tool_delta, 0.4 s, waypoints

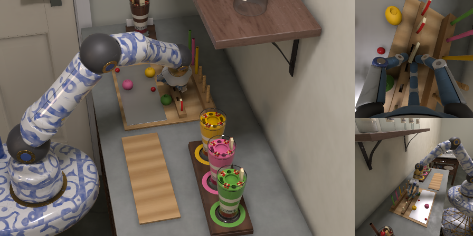R -1 1170 1483, -4 81 59, 100 0 6, 14, tips 0 -23 147, 10 6 146, -10 6 147. Base. Camera 2053, 0 67 74, 100 0 0

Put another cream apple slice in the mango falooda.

R499499502500501500498t500502501i498499500m499500499 B500500500
